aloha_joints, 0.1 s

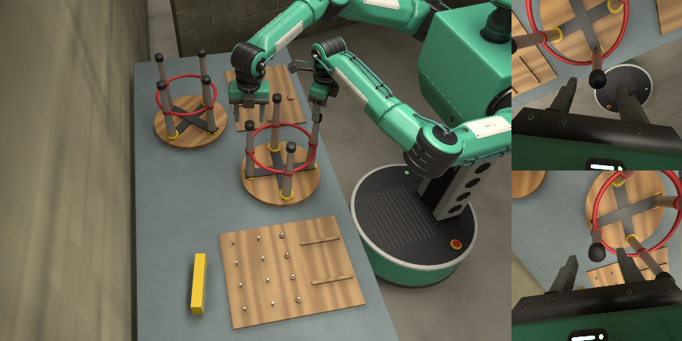R joints 111 5 -116 46 -59 88 143, 766 -70 288, 0 0 -100, -95 31 0, 60. L joints 104 13 -88 90 104 -95 -145, 557 -36 289, 0 0 -100, -67 -74 0, 60. Torso joints 557. Base. Camera 1021 787 1172, -19 -59 -79, -95 30 0
[1.817, 0.226, -1.541, 1.564, 1.809, -1.654, -2.523, 0.54, 1.929, 0.094, -2.019, 0.798, -1.035, 1.544, 2.502, 0.55, 0.557, 0.000, 0.000, 0.000]

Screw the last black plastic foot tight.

[1.871, 0.262, -1.531, 1.584, 1.863, -1.681, -2.442, 0.54, 1.974, 0.135, -2.002, 0.833, -1.033, 1.582, 2.413, 0.55, 0.557, 0.000, 0.000, 0.000]
